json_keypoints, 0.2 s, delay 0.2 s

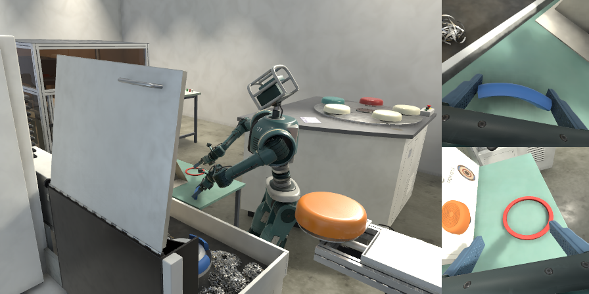R 438 -421 896, 58 -51 -64, -65 -76 1, 110. L 456 -126 828, 66 -10 -74, -15 -99 0, 107. Base. Camera 346 1738 1747, -2 -95 -32, -100 1 3
{"right": {"points": [367.7, -359.9, 972.2, 479.9, -371.3, 895.4, 395.2, -469.9, 896.2]}, "left": {"points": [376.7, -114.2, 917.4, 446.7, -188.5, 828.1, 465.2, -63.2, 828.1]}, "base": [0.0, 0.0, 0.000]}

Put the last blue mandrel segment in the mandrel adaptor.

{"right": {"points": [367.8, -360.3, 972.5, 480.0, -371.4, 895.6, 395.5, -470.2, 896.5]}, "left": {"points": [377.3, -113.8, 964.8, 448.1, -183.3, 875.6, 465.2, -67.9, 875.6]}, "base": [0.0, -0.1, 0.000]}
